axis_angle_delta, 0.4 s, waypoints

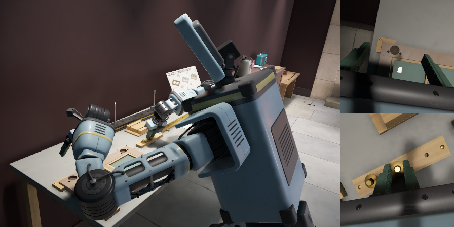R 561 -201 35, 43 -15 -89, -30 -95 1, 22. L 564 311 180, 60 -5 -80, -9 -100 0, 98. Base. Camera -181 935 707, 45 -81 -37, -86 -51 8

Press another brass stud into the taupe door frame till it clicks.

right position: 0.0 0.0 0.0; rotation: 0.93 -0.34 -0.13 0.1; gripper: 0.0
left position: 0.0 0.0 0.0
